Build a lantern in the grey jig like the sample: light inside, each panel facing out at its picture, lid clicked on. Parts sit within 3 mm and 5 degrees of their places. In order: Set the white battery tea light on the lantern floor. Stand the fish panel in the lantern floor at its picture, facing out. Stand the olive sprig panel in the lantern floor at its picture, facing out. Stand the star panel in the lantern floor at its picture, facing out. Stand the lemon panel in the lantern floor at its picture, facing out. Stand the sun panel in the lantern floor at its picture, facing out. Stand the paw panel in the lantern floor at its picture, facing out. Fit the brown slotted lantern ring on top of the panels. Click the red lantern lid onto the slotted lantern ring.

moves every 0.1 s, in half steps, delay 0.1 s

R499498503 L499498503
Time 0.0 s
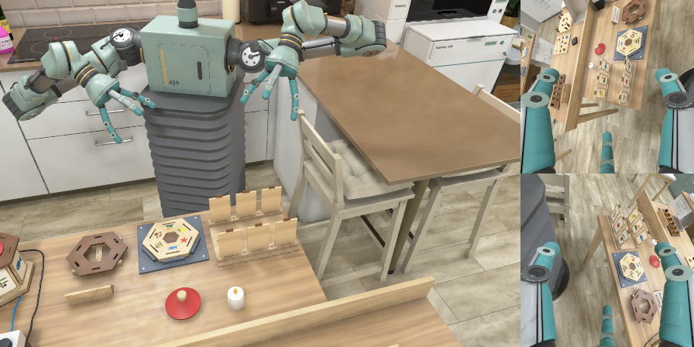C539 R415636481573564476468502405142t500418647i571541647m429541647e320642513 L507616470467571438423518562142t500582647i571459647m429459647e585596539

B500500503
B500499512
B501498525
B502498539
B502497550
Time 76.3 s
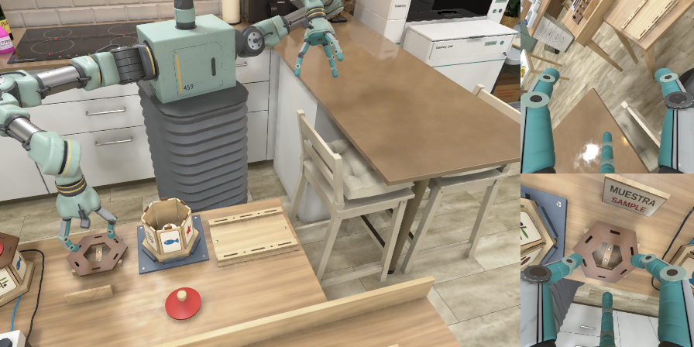C539 R397679411500600500400500498087t500447647i544526647m456526647e344607455 L551616528514571431402518498142t500582647i571459647m429459647e567596631

R499552503t500480499i519511499m481511499e514512488
R499550503t500489499
R498548501500500500500t500495500
R498540501t500498500
R498532501
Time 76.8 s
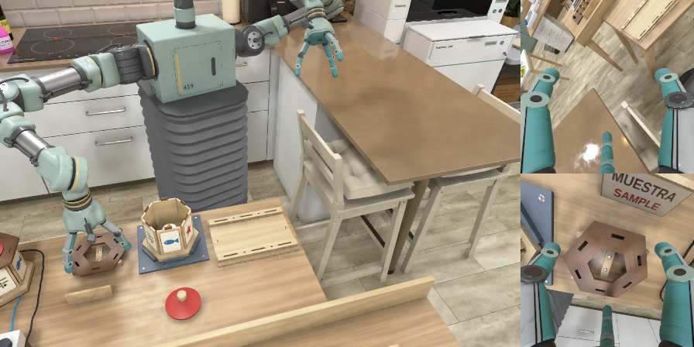C539 R397691411499600500400499497142t500418647i571541646m429541646e346611454 L551616528514571431402518498142t500582647i571459647m429459647e567596631

hold
hold
R501500502
hold
hold
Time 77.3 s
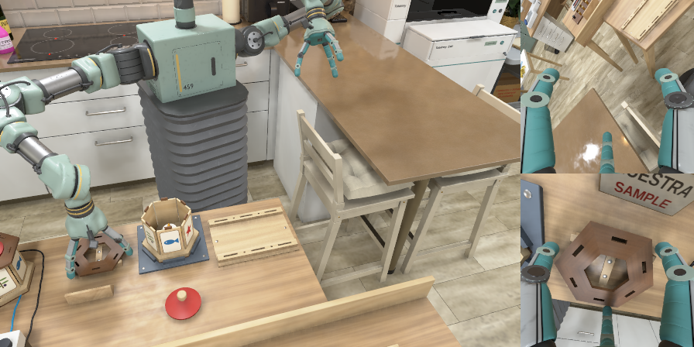C539 R397694411500600500400500497142t500418647i571541646m429541646e346612453 L551616528514571431402518498142t500582647i571459647m429459647e567596631

hold
Rt500505500i495497500m506497500
hold
Rt500505500i495497500m505497500
Rt500504500i495497500m505497500
Ri495497500m505497500
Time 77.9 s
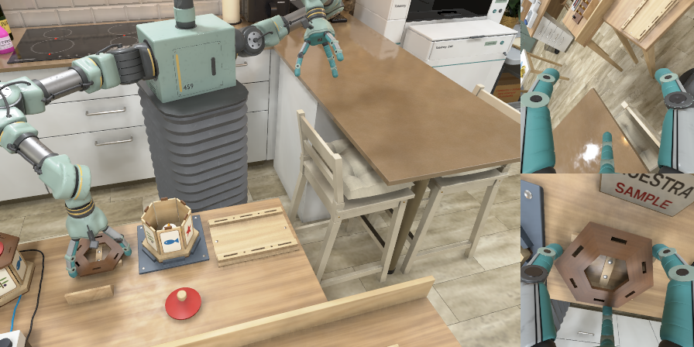C539 R398694411500600500400500497136t500423647i566538646m435538646e346612453 L551616528514571431402518498142t500582647i571459647m429459647e567596631

Rt500504501i493496502m508495502
Rt500517504i476487504m524486504
Rt500531504i460477501m540477501
R499480503t500535503i455475499m544475498
R501452502
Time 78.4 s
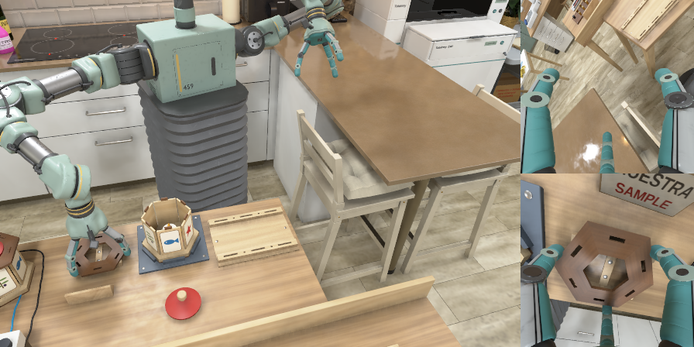C539 R398694411500600500400500497130t500425647i563535647m438536647e346612453 L551616528514571431402518498142t500582647i571459647m429459647e567596631

R511414505500502500500
R526380506500504500500
R548360513500506500500m543475498
R570356520500506500500e539434486
R593368526501508502500
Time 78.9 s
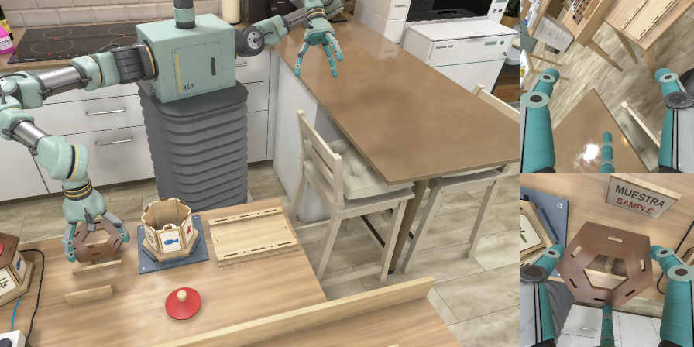C539 R401678411500600499400500499129t500426648i562536647m438536647e346606454 L551616528514571431402518498142t500582647i571459647m429459647e567596631

R612386532501508502500
R631414539501508502500
R643446543500508500500
R641484544
R628520541500506500500
